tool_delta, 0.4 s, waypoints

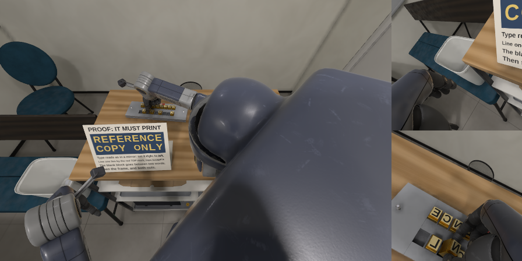R -238 595 567, -22 96 -17, 7 19 98, 8, tips 16 30 124, 15 64 125, 7 44 67, -10 42 60, -21 40 54. L -352 541 107, 0 100 0, 88 0 -47, 96, tips 15 12 123, 21 -106 124, 4 -106 125, -13 -107 122, -28 -104 102. Base. Head -62 54. Camera 638, 0 81 59, 100 0 0

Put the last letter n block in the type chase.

R505498508484477500492t500506499i500496499m500500501r500500500l500500500 L500500500500500500500 B500500500 E501500
